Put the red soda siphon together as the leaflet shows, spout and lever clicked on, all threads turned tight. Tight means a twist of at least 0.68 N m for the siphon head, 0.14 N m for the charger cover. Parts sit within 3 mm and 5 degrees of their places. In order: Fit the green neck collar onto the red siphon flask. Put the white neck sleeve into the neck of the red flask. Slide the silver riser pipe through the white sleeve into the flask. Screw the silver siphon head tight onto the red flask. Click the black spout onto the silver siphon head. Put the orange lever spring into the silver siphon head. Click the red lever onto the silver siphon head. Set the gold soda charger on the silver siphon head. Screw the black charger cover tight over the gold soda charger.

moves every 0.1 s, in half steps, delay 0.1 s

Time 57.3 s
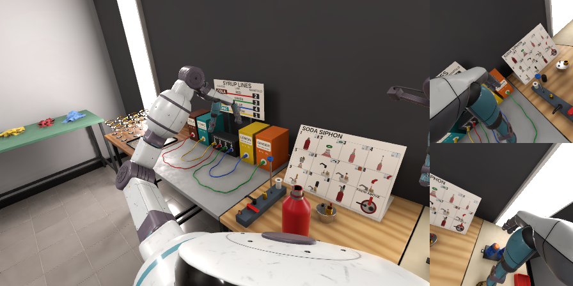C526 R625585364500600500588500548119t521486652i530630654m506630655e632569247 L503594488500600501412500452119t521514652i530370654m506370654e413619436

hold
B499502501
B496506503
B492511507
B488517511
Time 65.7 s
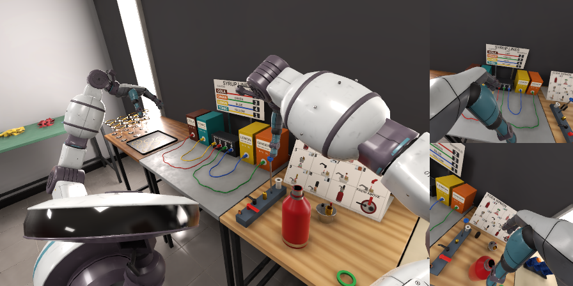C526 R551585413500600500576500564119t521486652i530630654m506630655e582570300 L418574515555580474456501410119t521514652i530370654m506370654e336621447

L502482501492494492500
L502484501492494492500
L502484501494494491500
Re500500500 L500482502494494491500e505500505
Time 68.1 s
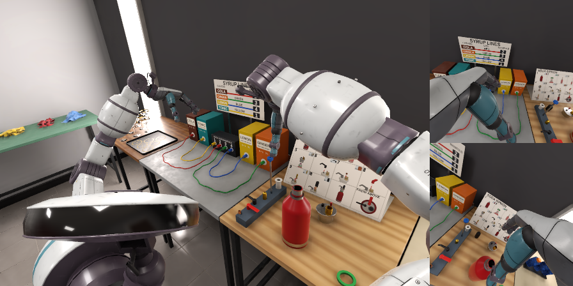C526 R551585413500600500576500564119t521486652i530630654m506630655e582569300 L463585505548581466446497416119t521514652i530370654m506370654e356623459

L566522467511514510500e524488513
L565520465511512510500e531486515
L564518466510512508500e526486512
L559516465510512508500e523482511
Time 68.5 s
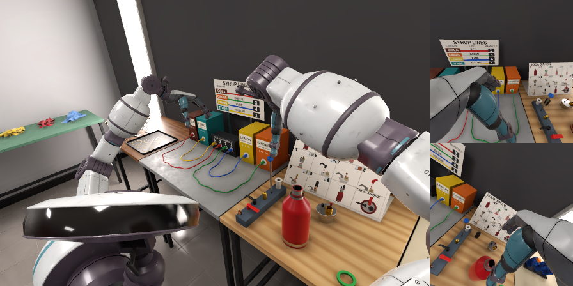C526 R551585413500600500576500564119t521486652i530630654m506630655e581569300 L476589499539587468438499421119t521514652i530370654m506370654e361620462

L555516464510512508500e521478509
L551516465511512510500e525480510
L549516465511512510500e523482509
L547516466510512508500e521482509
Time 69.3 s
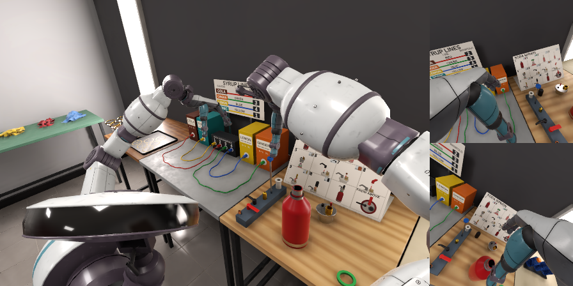C526 R551585413500600500576500564119t521486652i530630654m506630655e581569300 L495596484523595477426502432119t521514652i530370654m506370654e371612465

L530514470510508508500e515476502
L528512470510508508500e515478502
L526514473510508508500e515480502
L523514476508508508500e513478501
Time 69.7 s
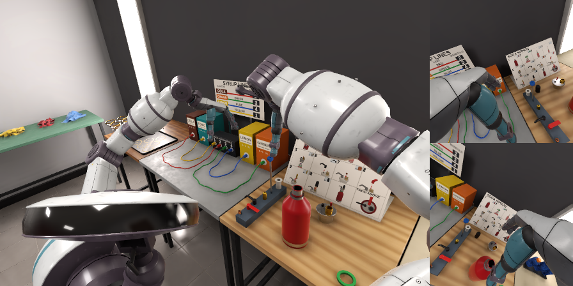C526 R551585413500600500576500564119t521486652i530630654m506630655e582569300 L501600479516597483422502437119t521514652i530370654m506370654e374607465

L521512476508508506500e510476500
L519512477508506506500e510478500
L517510479508506506500e510478500
L516512480508506506500e510480500
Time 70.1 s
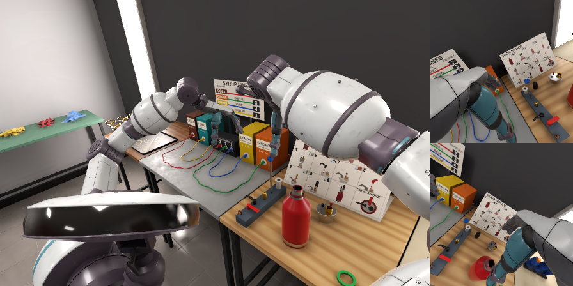C526 R551585413500600500576500564119t521486652i530630654m506630655e582569300 L505602474511599488419501441119t521514652i530370654m506370654e376603465

L512510483508506506500e510482500
L511510485507506504500e506484499
L509508487505504505500e506484499
L509508485505504505500e506484499
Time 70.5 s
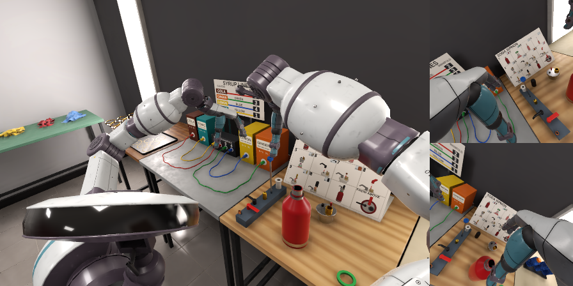C526 R551585413500600500576500564119t521486652i530630654m506630655e582569300 L507604471506600493417501445119t521514652i530370654m506370654e377599465

L507510486505504505500e506486499
L507508488505504505500e506486499
L506506490505504503500e506488499
L504506493505502503500e504492499
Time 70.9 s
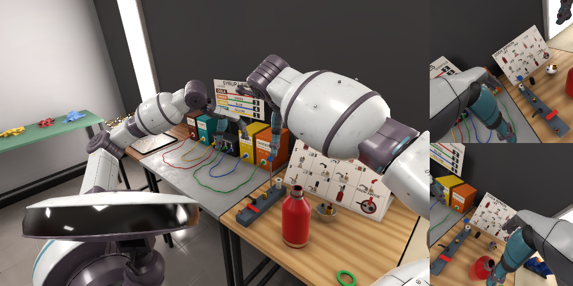C526 R551585413500600500576500564119t521486652i530630654m506630655e582569300 L508606468503600496415500447119t521514652i530370654m506370654e379596465

L503504495505502503500e501488498
L503504495
L503504495502502501500
L503504495
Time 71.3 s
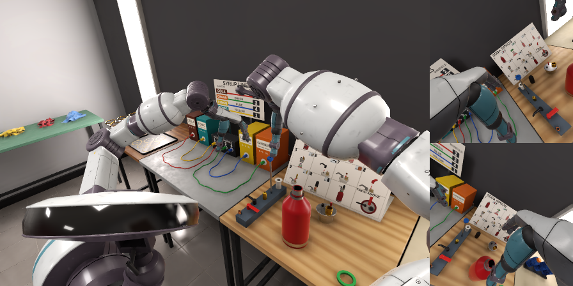C526 R551585413500600500576500564119t521486652i530630654m506630655e582569300 L509607467501600499415500448119t521514652i530370654m506370654e379595465

L501504498500502502500
L501502498
hold
hold
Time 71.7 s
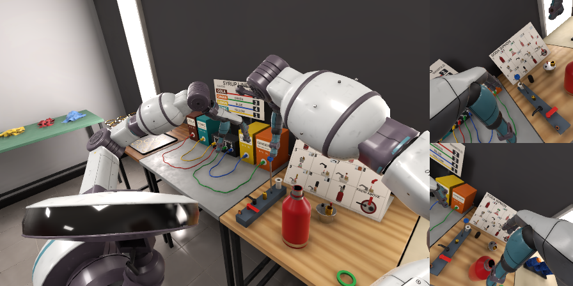C526 R551585413500600500576500564119t521486652i530630654m506630655e582569300 L509608467500600500414500449119t521514652i530370654m506370654e380595465

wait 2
Ri498500500m500488500
Ri495500500m500458491
Ri493500499m501433464
Ri494500499m503441446
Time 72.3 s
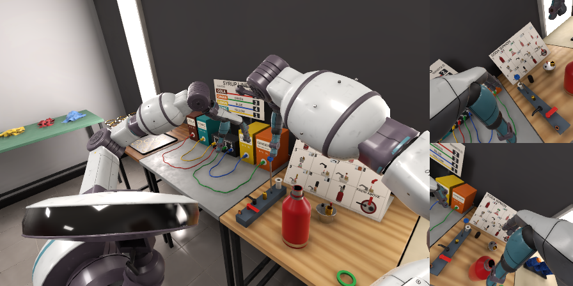C526 R551585413500600500576500564108t521486652i526629653m506600650e582569300 L509608467500600499414500449119t521514652i530370654m506370654e380595465

Rm501469455
Rm501491474
Rm501498489
hold
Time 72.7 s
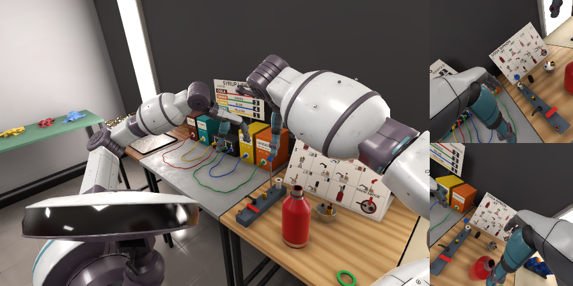C526 R551585413500600500576500564085t521486652i522629653m508554597e582569300 L509608467500600499414500449119t521514652i530370654m506370654e380595465

Rm500500498
hold
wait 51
R507518488t500501500i500492502 L513504503502508500500t500499500i500501500m500501500
R516538475t500505501i500488502 L528508505502516500500t500496501i500504501m500505500e525510508
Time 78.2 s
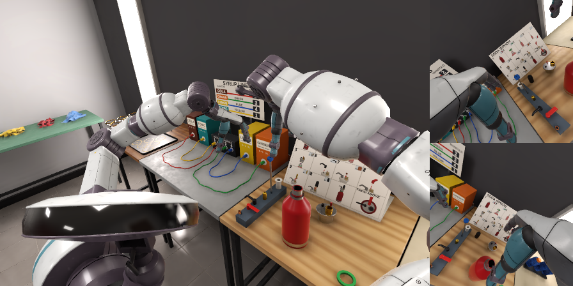C526 R551585413500600500576500564085t521486652i522629653m508554593e582570299 L509608467500600500414500449119t521514652i530370654m506370654e380595465

R531564459t500508501i500486501 L549512506500526500500t500492501i500507501m500508500e540512513
R539580449t500510501i500488500 L562516509500532500500t500490501i500510501m500510500
R541588442t500510500i500490500 L568518510500538500500t500489500i500510500m500511500
R541592440t500510500i500490499 L568518510500538500500t500490500i500510500m500511500
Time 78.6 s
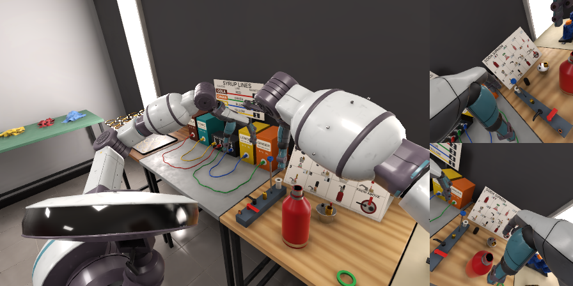C526 R556599404500600500576500564066t522496653i522612654m508554593e589580288 L519610468500600500406500467103t522504653i530381655m506379654e389597467

R539592441t500510500i500490493e531558418 L569518512500538500500t500490500i500510500m500511500
R541592440t500511500i500493494e523554420 L571518513500538498500t500489500i500511500m500511500
R541590440t500510497i501495491e521558418 L571520511500540498500t500489500i500511500m500511500
R541592440t501511491i501497494e517560419 L571518511500540498500t500489500i500510500m500511500
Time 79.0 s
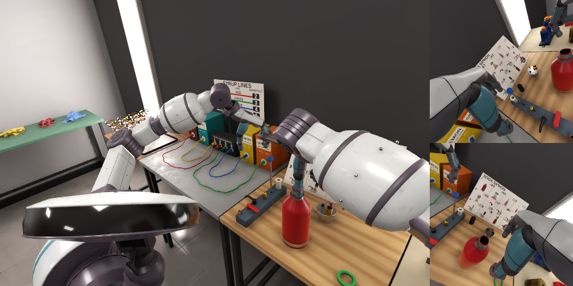C526 R564617392500600500576500564047t522509653i522600648m508554593e594592271 L534614470500600500400500494076t522491653i530394655m506394654e403599469

R541592440500498500500t501508494i500498499e512558415 L571520511502538500500t500490500i500510500m500511500
R541590440t500509503i501491498m500500497e506556416 L569518512502538500500t500491500i500505500m500505500
R541592440t500498501i500500498m501500500e502558417 L564522509500540500500t500498500i500505500m500504500
R539592441t500501493i500502499m500500501 L558528508500540500500t500498500m500502500
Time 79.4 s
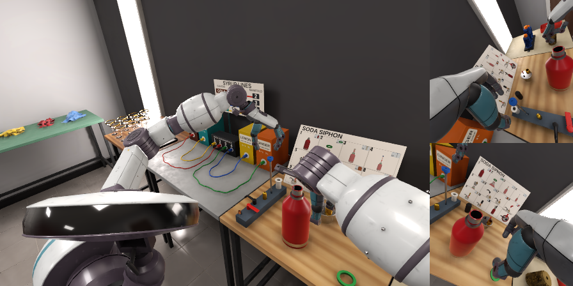C526 R572636380501600500576500565033t522520650i523593644m508554592e595603254 L548617472500600500402499522054t522479653i530404655m506405654e420601469

R539590443t500506494i500498501m500500499 L548536509500538500500i500503500
R539590443t500514495i501488499m500499496e487548417 L537544507500538500500t500491499i500507499m500504499e559520498
R533584451t500498497i500501499m500500501e486538427 L526552504500538500500t500499500i500500499m500501500e550524496
R524578463t500498499i500502499m500500501 L515560502502538500500i500498500e540530496
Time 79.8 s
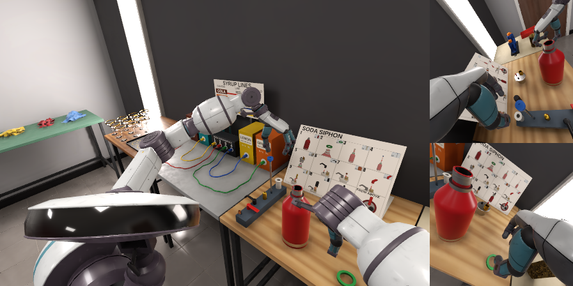C526 R580655368500600500576500565022t523528643i524588643m509554590e593613238 L557625473500600500412500548045t522475653i530410654m506408654e433605468

R512558481t500501499i500499499m500501497 L507570502502538500500m500498500e532538498
R505536495t500496499i499504500m500500501 L503572503500538500500m500499500e530534497
R498518500i499505500m500500502 L500574502500532500500
L500564500500524500500
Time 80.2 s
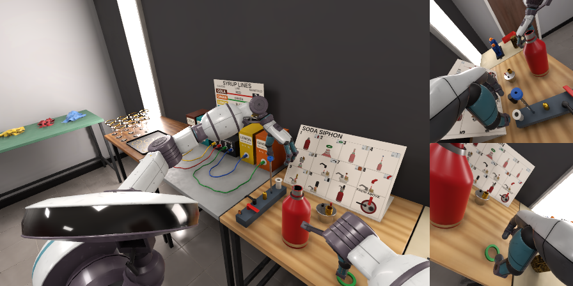C526 R583665364500600500576500565029t523524642i523593642m509554591e592617234 L558639474500600501429500570050t522477653i530407655m506407654e439613467

L498550500500512502500
L498534499
L500516498
L500506500500500500500
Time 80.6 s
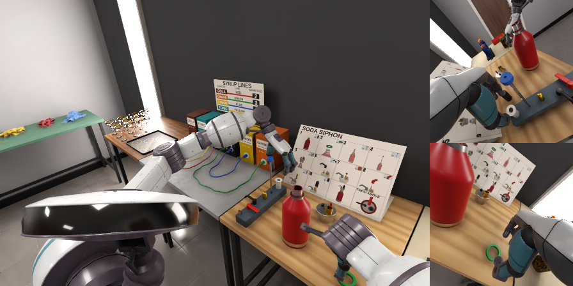C526 R582665364500600500576500565035t523520641i523597642m509554593e592617235 L558648474500600501434499575050t522477653i530407655m506407654e440617467

hold
hold
hold
R506522500502498500500
R509544502504498499500
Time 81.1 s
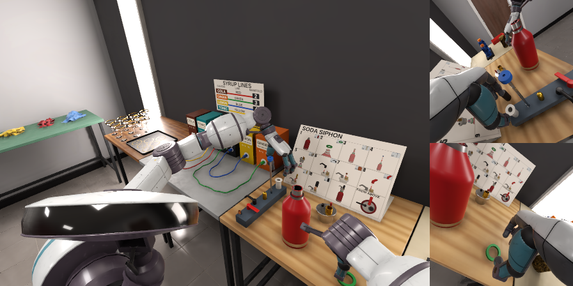C526 R583666364501600500576499565035t523520641i523597642m509554593e592617234 L558648474500600501434499575050t522477653i530407655m506407654e440617467

R508558500
R504556501
R502546501
R500532502
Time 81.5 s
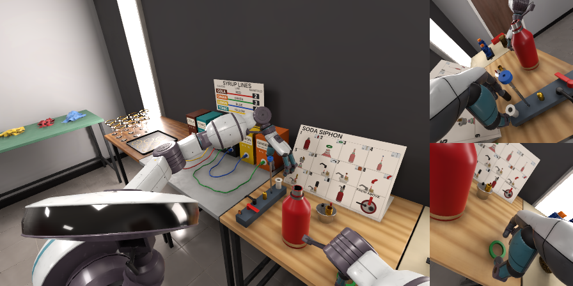C526 R584678364501600501575499566035t523520641i523597642m509554593e592623233 L559648474500600501434499575050t522477653i530407655m506407654e440617467

R500516500
hold
hold
hold
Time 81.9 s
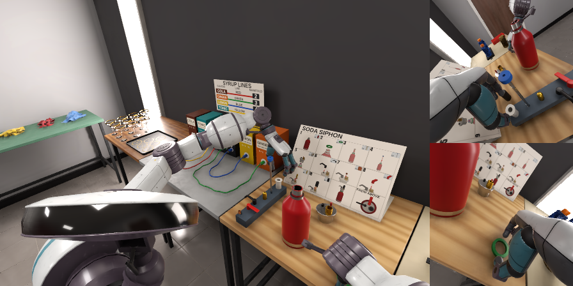C526 R584680365501600502575498566035t523520641i523597642m509554593e592623233 L558648474500600501434499575050t522477653i530407655m506407654e440617467

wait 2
R500502500
R500504500
R500506500
R500508500
R500508500
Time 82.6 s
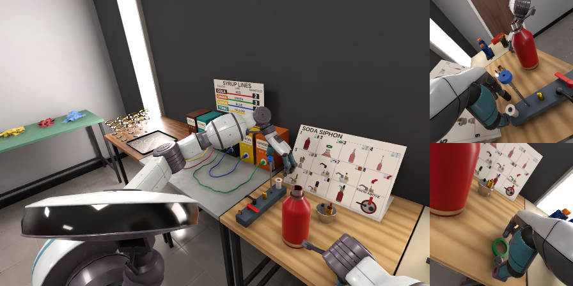C526 R584680365501600502575498566035t523520641i523597642m509554593e592624233 L558648474500600501434499575050t522477653i530407655m506407654e440617467

R500506500
R500500500t499499500
hold
hold
Rt501500500
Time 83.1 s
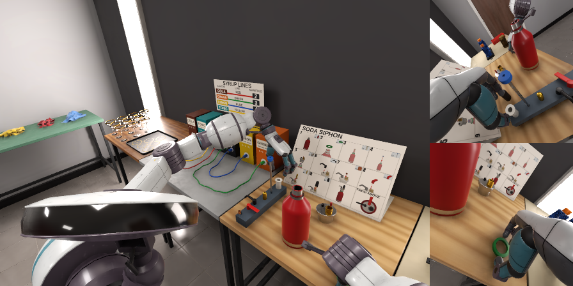C526 R584681365501600502575498566035t523519641i523597642m509554593e592624233 L558648474500600501434499575050t522477653i530407655m506407654e440617467

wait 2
R500504500t501503495i501498495
R500508500t502505493i502495493
R500510500t501505494
R500508500t501504497i501496497
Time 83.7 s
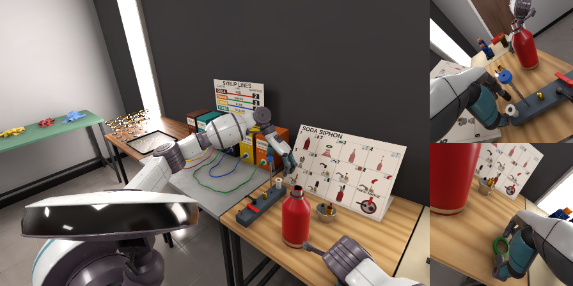C526 R584682365501600502575498566028t524524634i525592636m509554593e592625233 L558648474500600501434499575050t522477653i530407655m506407654e440617467

Ri500496499
Rt500497503i500499500
Rt499499502i500498499m500500499
Rt499502502i500497499m500499496
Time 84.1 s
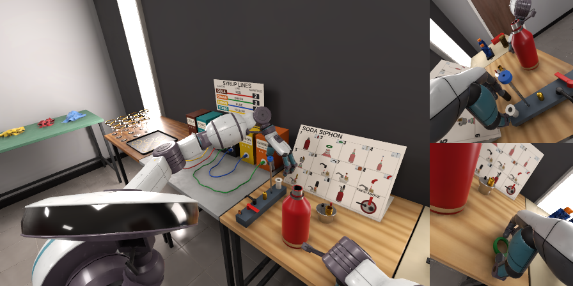C526 R584682365501600502575498566028t524523636i525590635m509554593e592625233 L558648474500600501434499575050t522477653i530407655m506407654e440617467

Rt500503500
Rt500504499m500500496
Rm500500496
Rt500503498m500500496
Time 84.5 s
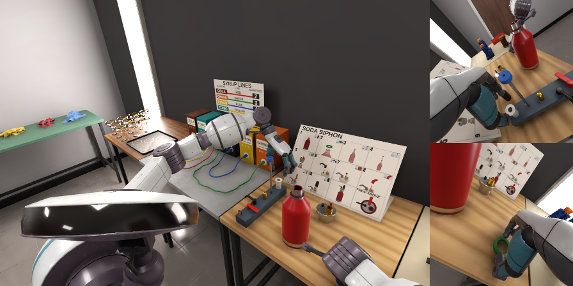C526 R584682365501600502575498566026t524525636i525589635m509554587e592625233 L558648474500600501434499575050t522477653i530407655m506407654e440617467

Rm500500496
R500498500m500500497
R500492500t501504497i500496500m500501497
R500482500
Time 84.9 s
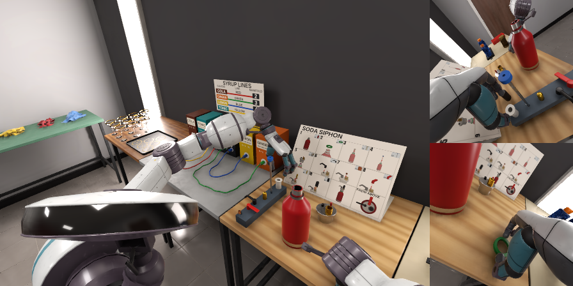C526 R584682364501600502575498566026t524525634i525590635m509554583e591625233 L558648474500600501434499575050t522477653i530407655m506407654e440617467

R500470500
R499454502t500503499i501494499m500501498
R496440507
R488428517502500500500e506470523
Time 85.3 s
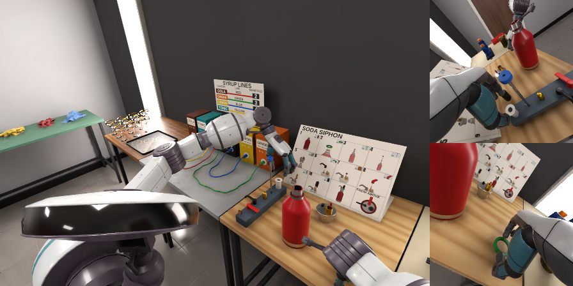C526 R584673365501600502575498566026t525526633i525590636m509555581e592622234 L558648474500600501434499575050t522477653i530407655m506407654e440617467

R477416533e512462538
R470410545502500501500e513456559
R466408552502500501500e514456565
R466406552502500501500e511454569
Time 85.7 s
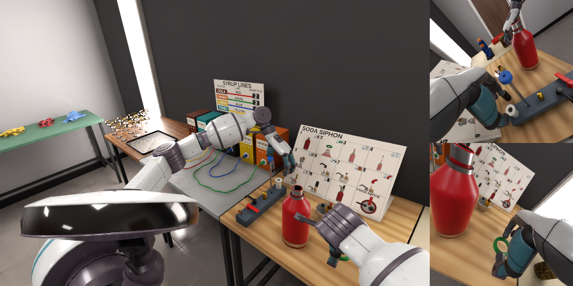C526 R578656373501600504575497566026t525526633i525590636m509555580e594614244 L558648474500600501434499575050t522477653i530407655m506407654e440617467

R464406552502500501500e509454570
R466402552504500501500e505454571
R466404552e501450570 Le500496500
R463406550502500501500e498448573
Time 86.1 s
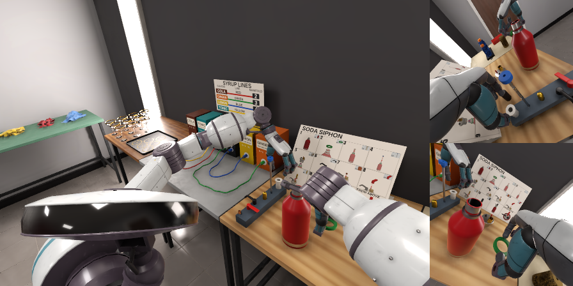C526 R571636384500600506575496565026t525526633i525590636m509555580e596604258 L558648474500600501434499575050t522477653i530407655m506407654e440617467

R464406552504500501500e494446567
R461412557504500501500
R456426565504500501500
R453454569
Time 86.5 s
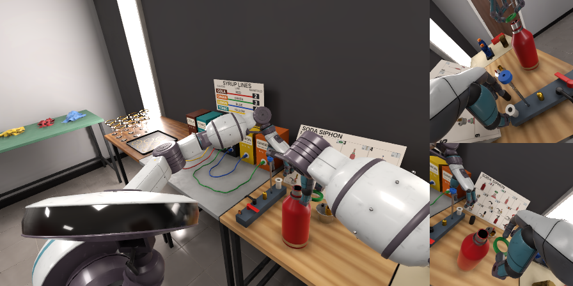C526 R563618396499600509575495565026t525526633i525590636m509555580e594594273 L558648474500600501434499575050t522477653i530407655m506407654e440617467

R456490565502500501500e490482575
R468518547502500501500e494498551
R485526524e500508523
R497522505e502508501
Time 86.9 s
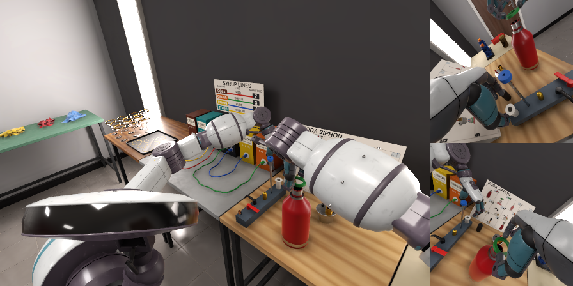C526 R557619406498599510576495565026t525526633i525590636m509555580e593592285 L558649474500600501434499575050t522477653i530407655m506407654e440617467

Re501502496
hold
hold
hold
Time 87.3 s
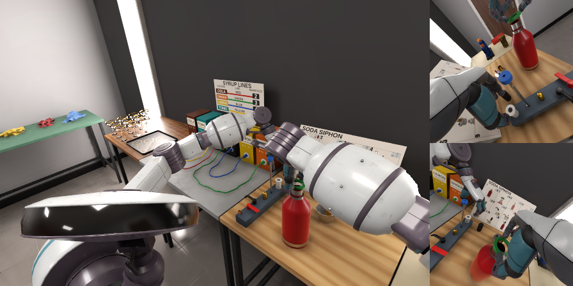C526 R557620406498599511576494565026t525526633i525590636m509555580e593593284 L558648474500600501434499575050t522477653i530407655m506407654e440617467

hold
hold
hold
R500502500501500498500
R500502500503500495500
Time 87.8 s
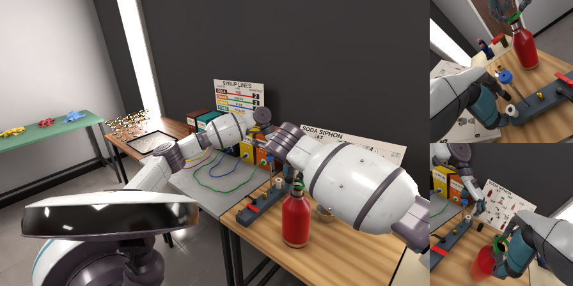C526 R557620406499599511576494565026t525526633i525590636m509555580e593593284 L558648474500600501434499575050t522477653i530407655m506407654e440617467

R500504500504500493500
R500506500504500491500
R500506500504500491500
R502504500502500493500
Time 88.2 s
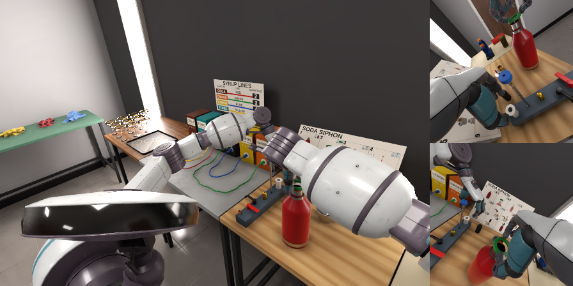C526 R557621406504599513575488565026t525526633i525590636m509555580e594593284 L558648474500600501434499575050t522477653i530407655m506407654e440617467

R502506500i501494497m500500499
R500510500
R498512500
R500510500
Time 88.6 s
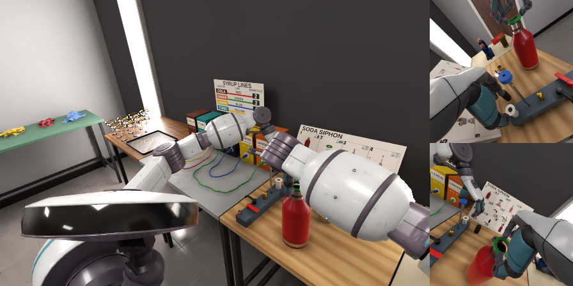C526 R558623406506599514575487565026t525526634i525590635m509555579e594594284 L558648474500600501434499575050t522477653i530407655m506407654e440617467

R500510500
R500510500
R500512500
R500512500
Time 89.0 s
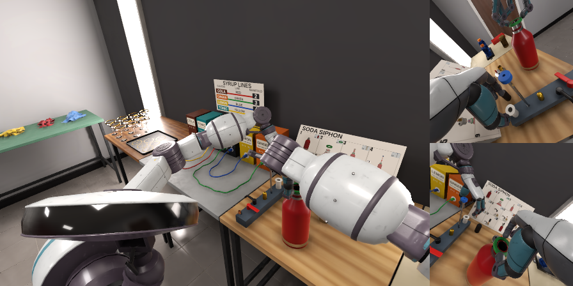C526 R557625406506599514575487565026t525526634i525590635m509555579e594595284 L558648474500600501434499575050t522477653i530407655m506407654e440617467

R500512500
R500510500
R500510500
R500510500
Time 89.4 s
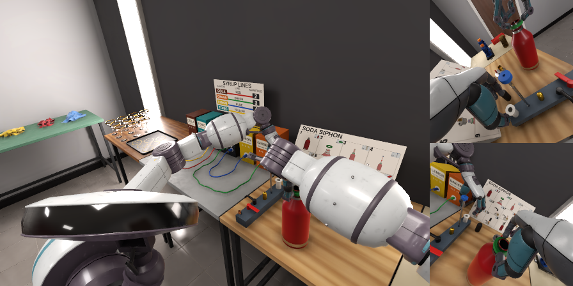C526 R557627406506599514575487565026t525526634i525590635m509555579e594596284 L558648474500600501434499575050t522477653i530407655m506407654e440617467

R500510500
hold
R500504500
R500504500
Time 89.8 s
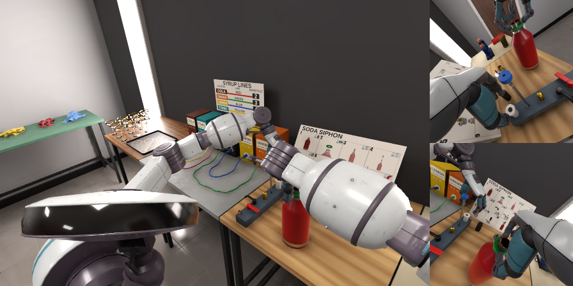C526 R558629406506599514575487565026t525526634i525590635m509555579e594597284 L558648474500600501434499575050t522477653i530407655m506407654e440617467

hold
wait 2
Rt499501500i500497499
Rt501500500i500499500
Rt500499500i500501500
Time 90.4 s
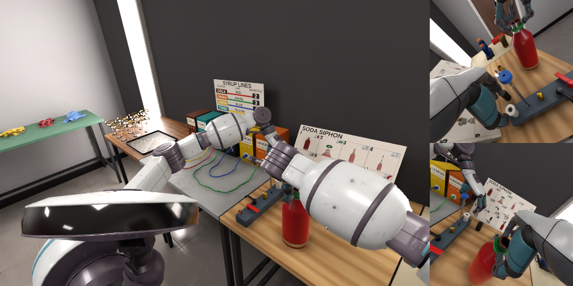C526 R557629406506599514575487565027t524526634i525590635m509555579e595597284 L558648474500600501434499575050t522477653i530407655m506407654e440617467

hold
Rt500498500i500502500
Rt499497502i499503502m500499503
Rt499497504i499504504m500500507
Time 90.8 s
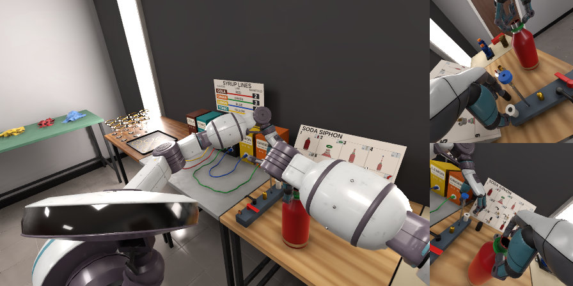C526 R558629406506599514575487565029t525524634i525592636m509555579e595597284 L558648474500600501434499575050t522477653i530407655m506407654e440617467

Rt499498503i499503503m500498509
Rm500500509
Rm500500506
Rm500501504
